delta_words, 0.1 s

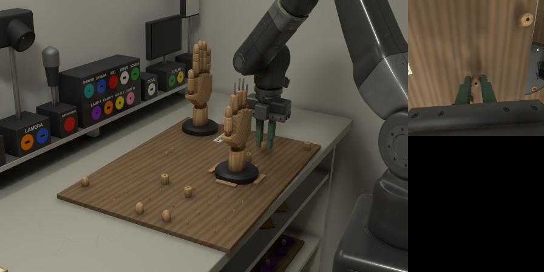R 171 540 1297, 0 100 0, 88 0 -47, 17. Base. Camera 585, 1 38 93, 100 -3 0

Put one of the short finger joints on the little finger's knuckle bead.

R left 3 up 38 near 6 close 17 B500500500
